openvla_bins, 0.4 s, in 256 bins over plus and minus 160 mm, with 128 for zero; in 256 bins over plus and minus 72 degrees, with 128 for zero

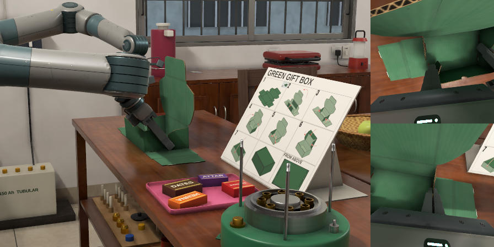R -51 67 1707, 58 72 38, 35 20 -91, 3. L -157 -5 1879, 4 100 7, 35 5 -94, 0. Camera 439, 0 -98 -21

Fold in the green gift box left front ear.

128 128 128 128 128 128 0 116 92 166 134 128 130 1
